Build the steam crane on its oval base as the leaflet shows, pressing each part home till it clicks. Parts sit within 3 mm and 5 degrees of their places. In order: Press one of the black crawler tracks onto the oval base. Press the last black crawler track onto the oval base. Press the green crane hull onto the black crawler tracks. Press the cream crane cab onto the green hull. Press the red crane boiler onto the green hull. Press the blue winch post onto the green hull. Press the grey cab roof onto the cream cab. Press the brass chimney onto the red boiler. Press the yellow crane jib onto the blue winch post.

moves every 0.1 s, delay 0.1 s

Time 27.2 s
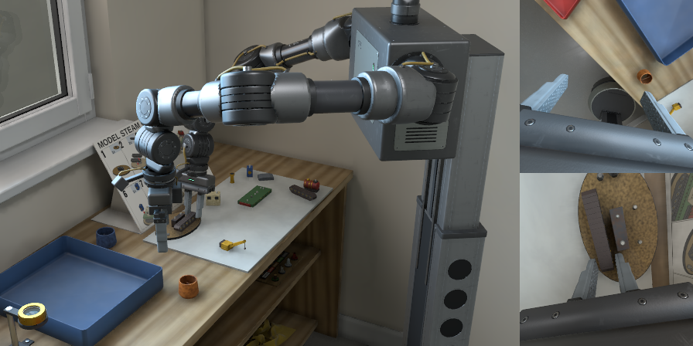C525 R451749716492599485410500544027e497645760 L449690583500600500490500600110e497599552

R500504499512500494500
R499502499508500496500
hold
hold
R501500500501500500500
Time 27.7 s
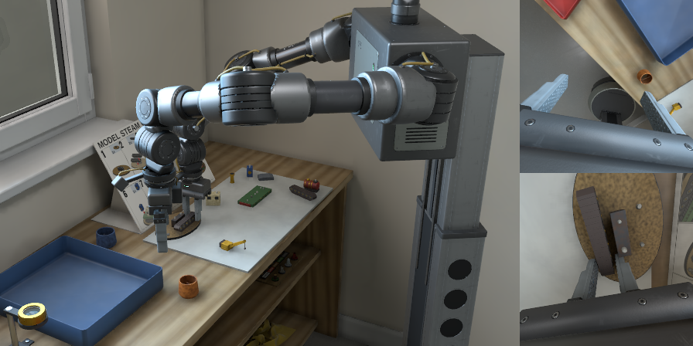C525 R450750716500600499410501544027e491645746 L449690583500600500490500600110e497599552

R500500500501500500473
hold
hold
hold
hold
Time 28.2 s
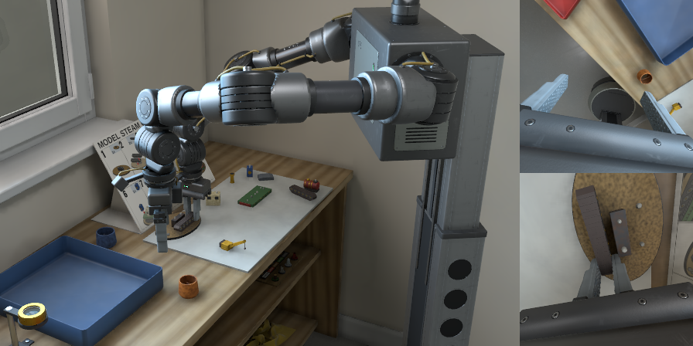C525 R450750716500600500410500544018e490645746 L449690583500600500490500600110e497599552

hold
R506500499
R512500499
R517500499e505497513
R517500500
R517500500
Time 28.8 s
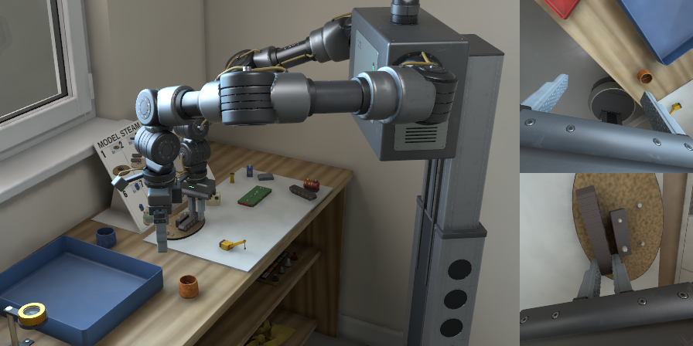C525 R455750716500600500410500544018e491645748 L449690583500600500490500600110e497599551

R516500499
R515500499
R514500499
R510500500
hold
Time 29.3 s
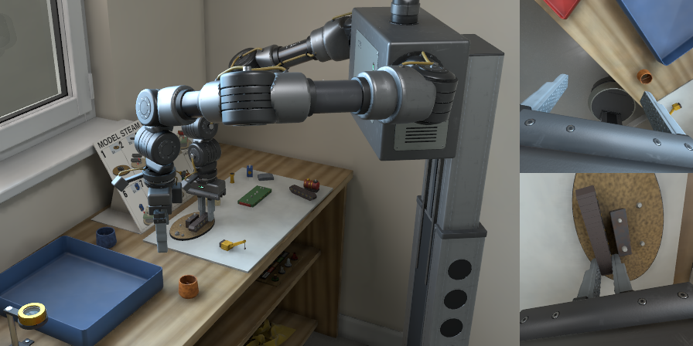C525 R462750715500600500410500544018e494645753 L449690583500600500490500600110e497599552

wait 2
R500505500
R500510500501500500500
R500513500502500499500
R500514500
hold
